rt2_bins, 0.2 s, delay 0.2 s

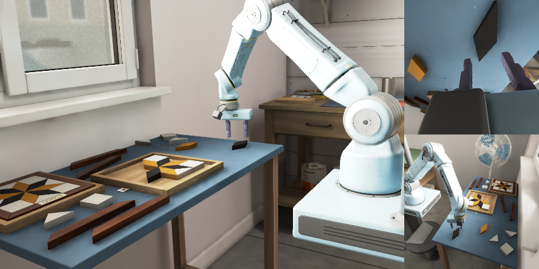R 564 -183 833, 0 -1 -100, -96 -28 1, 49. Camera -136 1040 1146, 54 -81 -22, -84 -55 -4

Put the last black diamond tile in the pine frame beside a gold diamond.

0 128 127 127 128 128 128 83
